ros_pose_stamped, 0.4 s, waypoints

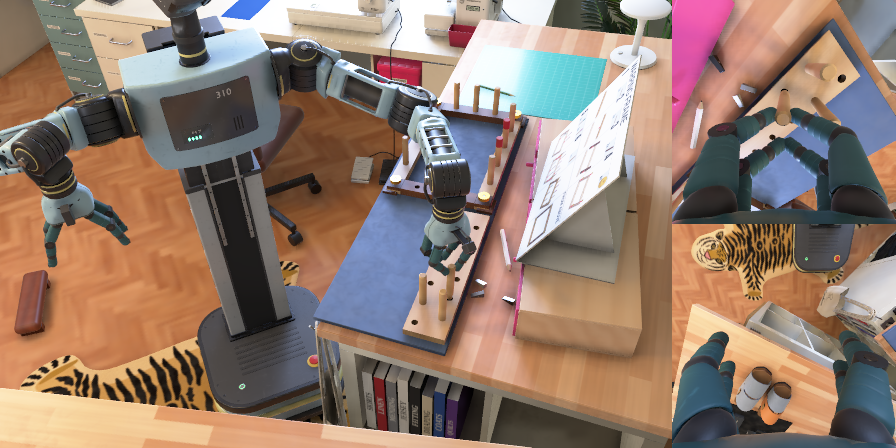R 401 -301 1218, 0 0 -100, 0 100 0, 112, tips 19 -66 131, 19 66 131, -19 66 131, -19 -66 131. L 572 350 1041, 0 0 -100, 4 -100 0, 9, tips 18 12 130, 19 -13 131, -19 -4 128, -19 6 128. Base. Camera 1402 -99 2049, -70 19 -69, 34 94 -9
right_pose: {position: {x: 0.4009, y: -0.3005, z: 1.2180}, orientation: {x: 0.000, y: -1.000, z: 0.000, w: 0.002}}
right_gripper: {position: 0.1117}
right_thumb: {thumb_x: 0.0186, thumb_y: -0.0659, thumb_z: 0.1311}
right_index: {index_x: 0.0186, index_y: 0.0658, index_z: 0.1312}
right_middle: {middle_x: -0.0186, middle_y: 0.0657, middle_z: 0.1312}
right_ring: {ring_x: -0.0186, ring_y: -0.0657, ring_z: 0.1312}
left_pose: {position: {x: 0.5718, y: 0.3501, z: 1.0410}, orientation: {x: 1.000, y: 0.019, z: 0.002, w: 0.000}}
left_gripper: {position: 0.0089}
left_thumb: {thumb_x: 0.0183, thumb_y: 0.0117, thumb_z: 0.1299}
left_index: {index_x: 0.0186, index_y: -0.0134, index_z: 0.1306}
left_middle: {middle_x: -0.0186, middle_y: -0.0042, middle_z: 0.1282}
left_ring: {ring_x: -0.0186, ring_y: 0.0057, ring_z: 0.1284}
base: {forward: 0.0000, left: 0.0000, turn_left: 0.000}

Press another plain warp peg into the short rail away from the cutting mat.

right_pose: {position: {x: 0.4004, y: -0.3006, z: 1.2182}, orientation: {x: 0.000, y: -1.000, z: 0.001, w: 0.001}}
right_thumb: {thumb_x: 0.0186, thumb_y: -0.0658, thumb_z: 0.1312}
right_index: {index_x: 0.0186, index_y: 0.0657, index_z: 0.1312}
left_pose: {position: {x: 0.4938, y: 0.3964, z: 1.0600}, orientation: {x: 1.000, y: 0.019, z: 0.001, w: -0.005}}
left_gripper: {position: 0.0000}
left_thumb: {thumb_x: 0.0182, thumb_y: -0.0094, thumb_z: 0.1187}
left_index: {index_x: 0.0186, index_y: 0.0206, index_z: 0.1096}
left_middle: {middle_x: -0.0186, middle_y: 0.0228, middle_z: 0.1101}
left_ring: {ring_x: -0.0186, ring_y: -0.0213, ring_z: 0.1104}
base: {forward: 0.0000, left: -0.0001, turn_left: 0.000}
